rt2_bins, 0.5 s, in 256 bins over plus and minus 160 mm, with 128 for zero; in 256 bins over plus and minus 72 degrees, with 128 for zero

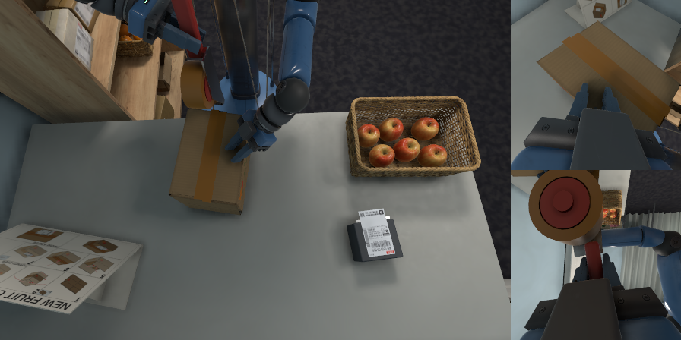R 389 -51 432, 27 86 -43, -95 17 -25, 26. L 559 5 212, 31 -65 -69, -90 -43 -1, 30. Base. Camera 820 75 879, -30 -2 -95, 3 100 -3

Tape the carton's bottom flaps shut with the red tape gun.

0 215 116 191 141 144 130 254 128 128 128 128 128 128 175 128 128 128
